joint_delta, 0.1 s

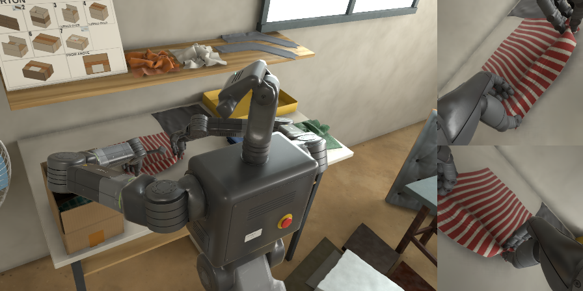R joints 66 30 -80 86 39 -60 52, 572 -97 830, 0 -1 -100, 98 21 0, 0, tips 14 35 125, 21 49 125, 4 49 126, -13 47 122, -28 49 110. L joints 80 32 -105 91 42 -49 68, 547 98 815, 0 0 -100, -97 24 0, 43, tips 14 -15 125, 21 -73 125, 4 -73 125, -13 -73 121, -28 -76 109. Torso joints 306. Base. Camera -507 483 1805, 65 -47 -60, -52 -85 10

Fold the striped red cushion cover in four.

Rt502521493i499489495m500495497r500500500l500500500 L497500499499496501502490t501495500i500505500m500505500r500503500l500505500 B500500500
